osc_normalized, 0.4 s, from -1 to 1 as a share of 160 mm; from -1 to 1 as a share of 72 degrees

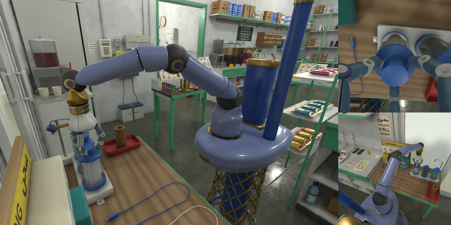R 640 -156 200, -1 0 -100, -42 -91 0, 50, tips 0 -33 146, 29 16 146, -29 16 146. Base. Camera 696 449 559, -53 -77 -37, -83 56 1

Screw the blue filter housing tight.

[-0.006, -0.001, -0.002, 0.004, -0.002, 0.649, 0.27, 0.000, 0.000, 0.000, 0.009, 0.000, 0.000, 0.000, 0.000, 0.000, 0.000, 0.000, 0.000]
